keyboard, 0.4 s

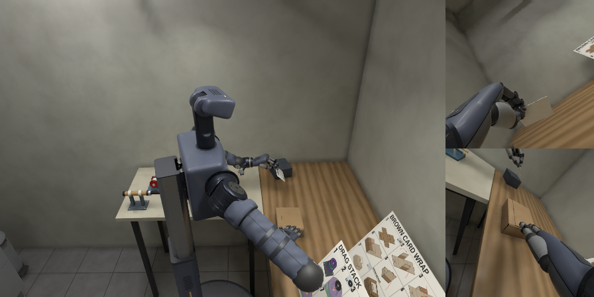R 216 1135 960, 6 99 9, 50 -10 86, 30, tips 55 104 75, 27 144 97, 4 154 102, -18 145 98, -40 123 85. L 242 1029 1433, 83 54 -14, -53 84 9, 0, tips 14 -44 123, 23 -54 125, 6 -53 125, -10 -43 56, -22 -41 51. Base. Camera 1192, -3 52 85, 100 6 0

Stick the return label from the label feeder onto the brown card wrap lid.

L> d14 r3 s86 e3 index 2 -6 3 middle 0 1 -2
